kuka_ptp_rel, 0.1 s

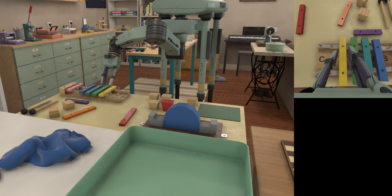R joints -15 111 91 133 102 97 -128, 577 -252 92, 57 10 -82, 18 -98 0, 31. Torso joints 577. Base. Camera 1585 623 471, -80 -49 -34, -52 86 0

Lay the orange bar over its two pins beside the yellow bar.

PTP_REL {A1 -2.72, A2 -1.39, A3 -0.92, A4 -1.27, A5 1.89, A6 -1.23, A7 5.93}
GRIP(34.2)
SET_torso({t1 -1.5})
